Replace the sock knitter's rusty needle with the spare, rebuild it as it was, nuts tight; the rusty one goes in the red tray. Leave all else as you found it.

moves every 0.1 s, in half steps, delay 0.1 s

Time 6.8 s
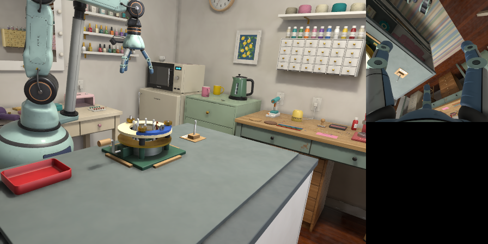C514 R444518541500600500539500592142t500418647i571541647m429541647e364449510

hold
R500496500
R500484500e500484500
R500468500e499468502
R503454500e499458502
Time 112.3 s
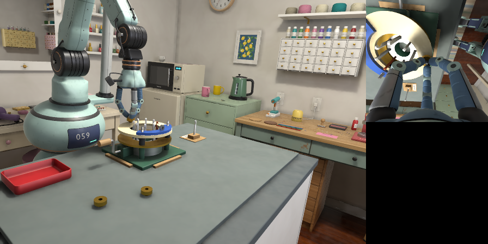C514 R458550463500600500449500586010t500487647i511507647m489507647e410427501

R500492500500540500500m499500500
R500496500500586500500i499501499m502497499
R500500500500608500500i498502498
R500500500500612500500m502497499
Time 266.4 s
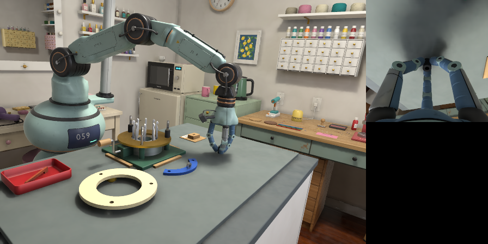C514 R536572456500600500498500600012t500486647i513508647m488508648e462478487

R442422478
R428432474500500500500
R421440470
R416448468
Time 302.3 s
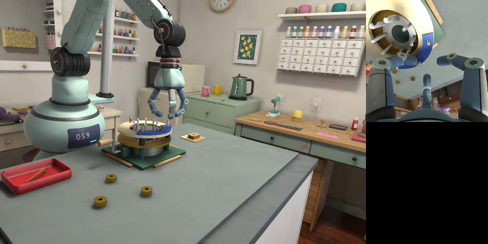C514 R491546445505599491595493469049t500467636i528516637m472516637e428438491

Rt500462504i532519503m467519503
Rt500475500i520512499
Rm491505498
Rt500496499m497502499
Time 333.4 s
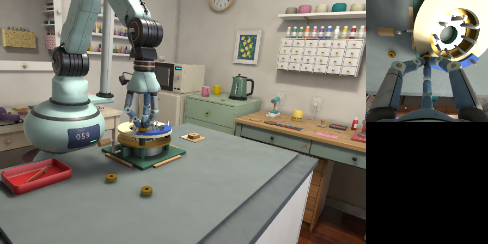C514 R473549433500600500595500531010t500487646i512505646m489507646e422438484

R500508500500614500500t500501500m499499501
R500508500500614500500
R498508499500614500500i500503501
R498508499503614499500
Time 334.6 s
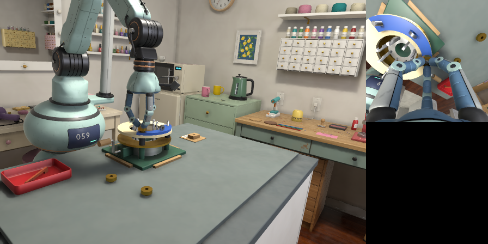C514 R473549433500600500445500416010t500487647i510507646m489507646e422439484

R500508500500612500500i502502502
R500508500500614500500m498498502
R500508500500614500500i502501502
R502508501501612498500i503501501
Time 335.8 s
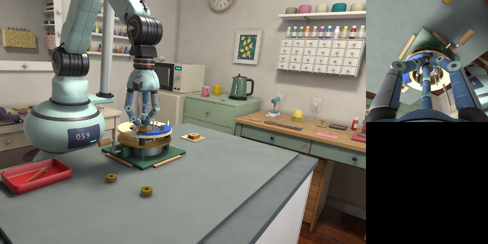C514 R473547433500600500414500551011t500487646i512507647m488506647e421438485

R500500500500454500500t500488501i510506500m490507500
R500500500499412502500i509505500
R500500500499392502500t500494500
R500500500500392500500
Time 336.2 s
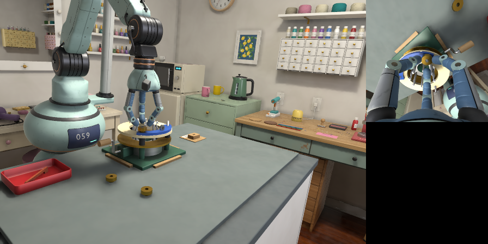C514 R473547433500600500402500520029t500477647i519511647m481511647e422438485

R500500500500390500500
R500500500500390500500
R500500500500390500500
R500504500500398500500
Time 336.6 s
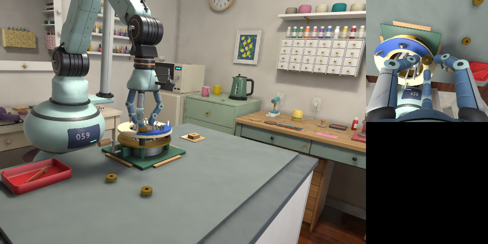C514 R473547433500600500419500442034t500475647i521512647m478513647e422438485

R500520500500436500500
R500532500500478500500
R500524500
R500508500500500500500
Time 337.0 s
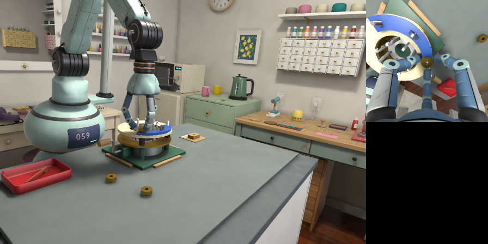C514 R473551433500600500456500410034t500475647i521512647m478513647e423439483

hold
hold
Rt500506500i495497500m505497500
hold
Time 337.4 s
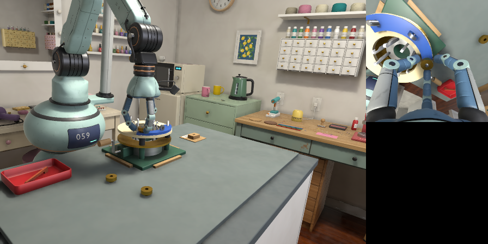C514 R473552433500600500456500410033t500475647i521512647m479513647e423439483

Rt500506500i495497500
Rt500501500i495497500m505497500
Rt500506497i494496497m506496497
Rt500516492i482489489m518489489
Rt500525486i472484479m528484479
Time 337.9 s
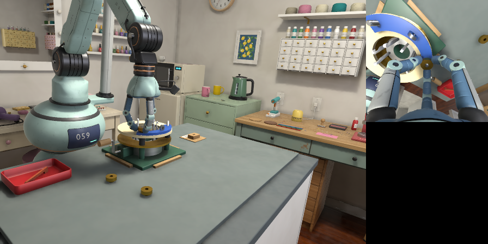C514 R473552433500600500456500410022t500481647i516509647m483510647e423439483

R500500500500504500500t500527484i469483476m531482476
R500500500500530500500t500526485i470484477m531482477
R498498499500558500500i470484478
R498498499500570500500i469485478m530481477
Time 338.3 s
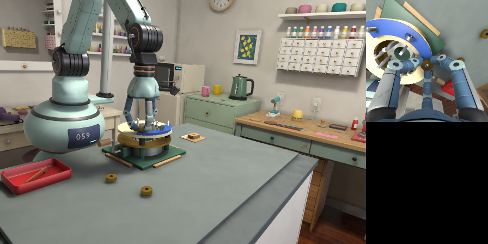C514 R473552433500600500443500418019t500483646i516507646m485510646e423440483

R500500500500574500500i468486478m529480477
R500498500500572500500
R500498500500572500500
R500500500500574500500
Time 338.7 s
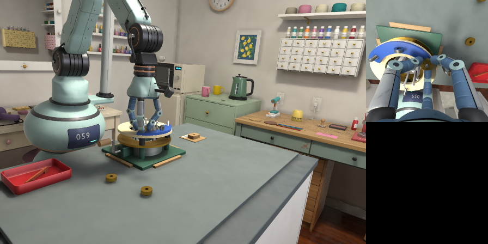C514 R473552433500600500409500459019t500483646i516507646m485511646e423440483

R500500500500574500500i468487478m529479477
R498498499500574500500
R497498501500570500500t500524486i467489477m528478477
R499500502500542500500
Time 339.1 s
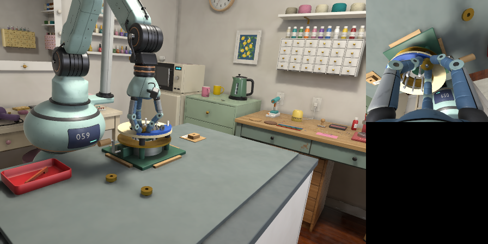C514 R473552433500600500401500512019t500483646i517506646m486512646e423440483

Ri466491477m526476477
R500498500500504500500
Ri465492477m525475477
hold
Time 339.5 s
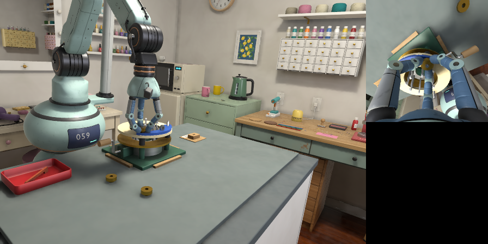C514 R473552433500600500403500525019t500483646i517505646m486512646e423440483

Ri464493477m525474477
hold
R499498502
hold
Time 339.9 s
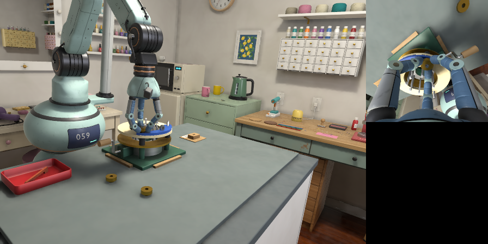C514 R473552433500600500403500524019t500483646i517506646m486512646e423440483

Ri464494477m525474477
hold
hold
Rt500513494i480495490m515487491
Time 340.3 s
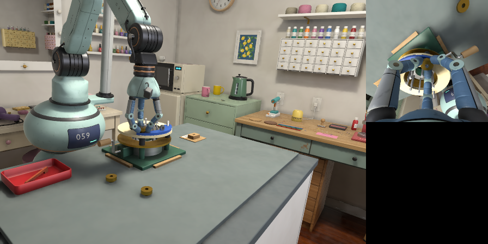C514 R473552433500600500403500524019t500483646i516506646m485511646e423440483

Rt500501500i500499500m501500500
Rt500498500i502501500m499501500
R499496502t500496500i503502500m497501500
R500480500500500500500t500495499i503504499m495501499
R500468500t500495500i502505500m495500500
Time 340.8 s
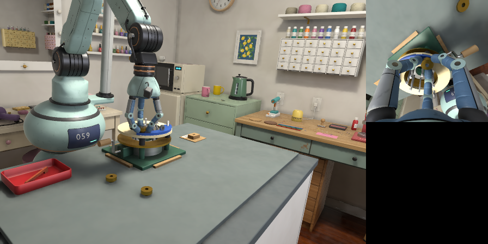C514 R473552433500600500403500525025t500480646i520507646m484513646e423439483

R500476500
hold
hold
Rm499500500
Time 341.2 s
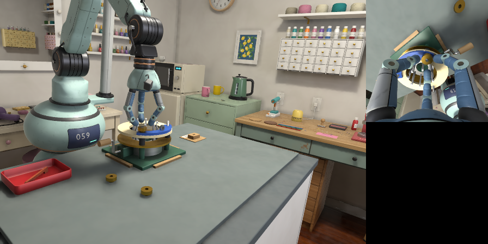C514 R473547433500600500403500525033t500475646i522512646m479513646e422438485

Ri500501500
hold
hold
R500502500
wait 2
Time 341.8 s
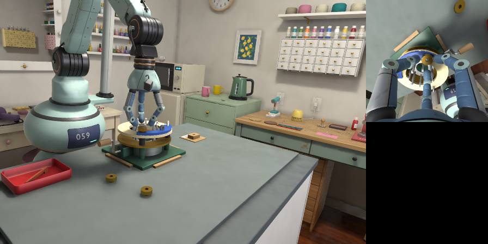C514 R473548433500600500403500525034t500475646i522513646m479513646e422438485

hold
R500494500
R501490498500492500500
R502484492500456500500
R502482486500416500500
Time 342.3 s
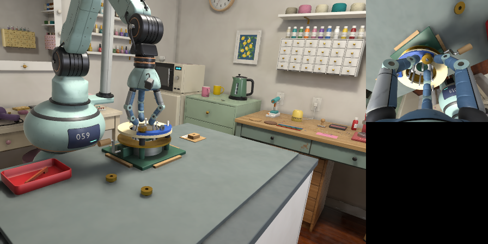C514 R473546433500600500402500518034t500475646i522513646m479513646e421438485

R505486476500396500500
R509496467500392500500
R509504460500392500500
R509510456500390500500
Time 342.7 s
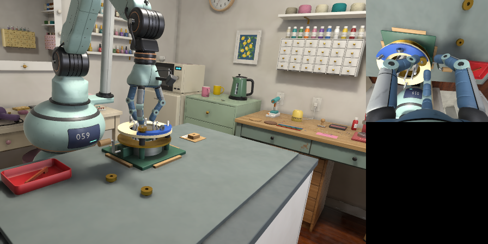C514 R474544427500600500416500446034t500475646i522513646m479513646e422439483

R509512456498390499500
R510514458498392499500
R509516460500390500500
R508518459500392500500
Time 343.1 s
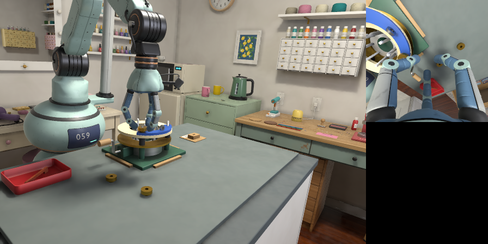C514 R476546418500600500481500402034t500475646i522513646m479513646e425445476

R508520458498390499500
R510520458498390499500
R509522460497392501500
R509522462499392502500
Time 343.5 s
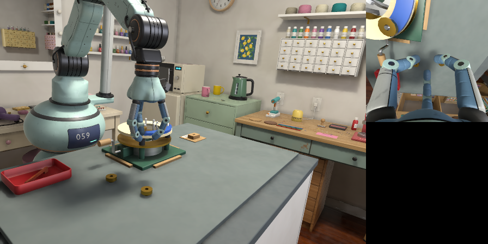C514 R478551409500600500559500419034t500475646i522513646m479513646e428451470

R509522462500390500500
R509522462498392499500
R509524462498392499500
R509524462500392500500
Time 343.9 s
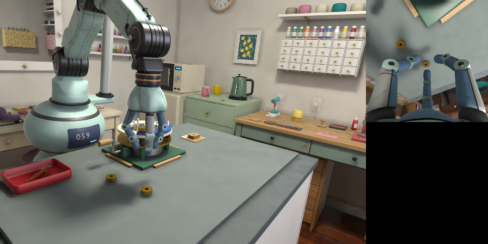C514 R480555400500600500599500487034t500475646i522513646m479513646e430459464

R508526464500392500500
R508526464498390499500
R507526466498392499500
R505526469498394499500
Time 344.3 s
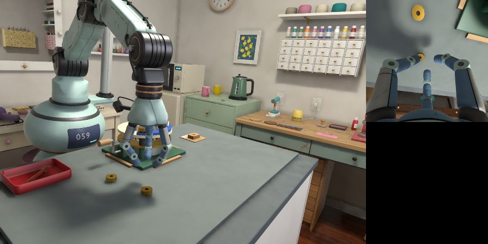C514 R482561392500600500578500562034t500475646i522513646m479513646e433469458

R505526474498390499500
R506524478497392501500
R505522485499394502500
R502518490500402500500
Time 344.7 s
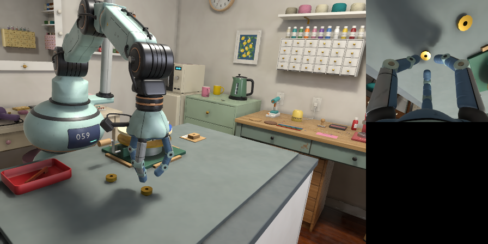C514 R483566387500600500510500600034t500475646i522513646m479513646e434477454

R500512496500436500500
R501504498498476499500
hold
hold
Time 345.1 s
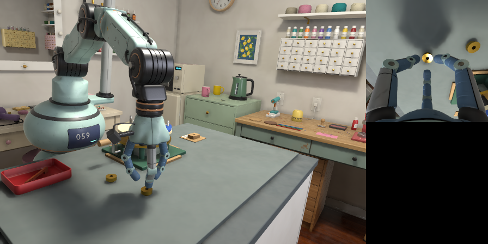C514 R484568386500600500471500596034t500475646i522513646m479513646e435481453

hold
R499508502
R500514504
R501520503
R500520500
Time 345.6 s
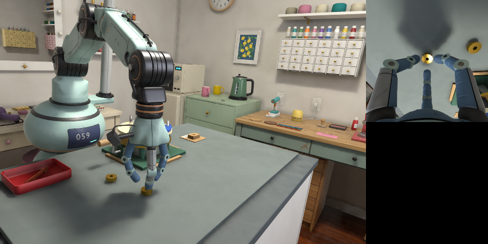C514 R484570386500600500471500596034t500475646i522513646m479513646e435480453

R500522500
R500520500
R500516500
R500510500
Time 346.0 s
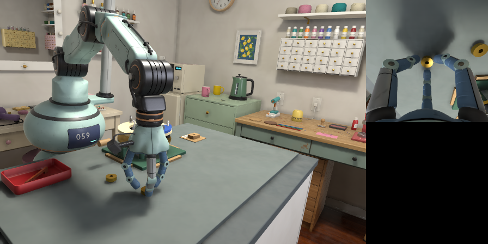C514 R484574387500600500471500596034t500475646i522513646m479513646e435483452

R500506500
hold
hold
hold
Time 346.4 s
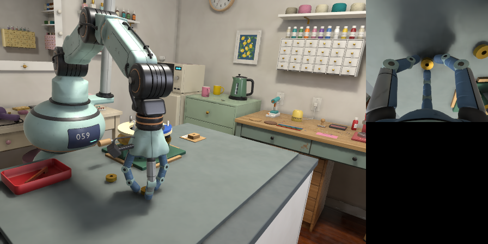C514 R484576386500600500471500596034t500475646i522513646m479513646e435483452

Rt500508500i493496500m506496500
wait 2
Rt500505500i496498500m503498500
Rt500506499i494496499m505497499
Rt500508498i492495498m508495499
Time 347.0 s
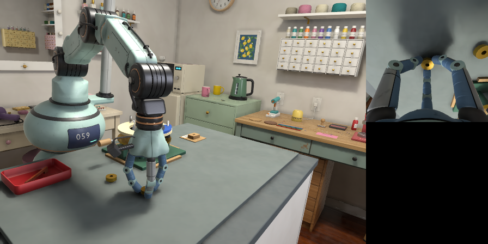C514 R484576386500600500471500596023t500481648i517510648m483510647e435483452

Rt500509497i490494497m510494498
Rt500510496i489493495m511493496
Rt500510495i488492493m512492494
hold
hold
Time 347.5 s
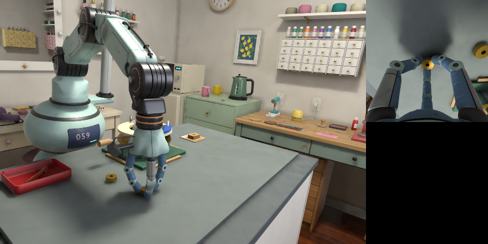C514 R484576386500600500471500596021t500482648i516509648m483510649e435483452

hold
R500496500
R499486502
R502458510500498500500
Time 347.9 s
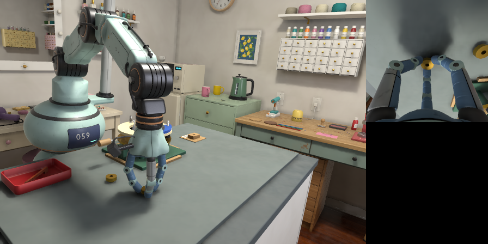C514 R484576387500600500471500596021t500482647i517509647m483509648e435483452

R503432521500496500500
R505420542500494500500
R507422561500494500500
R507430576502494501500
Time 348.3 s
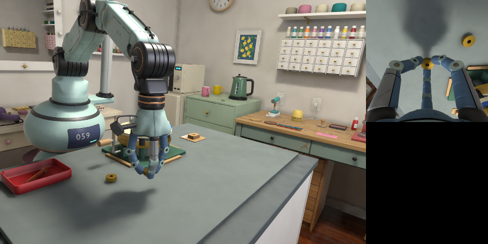C514 R484563391500600500468500595021t500482647i517509647m483509648e434472457

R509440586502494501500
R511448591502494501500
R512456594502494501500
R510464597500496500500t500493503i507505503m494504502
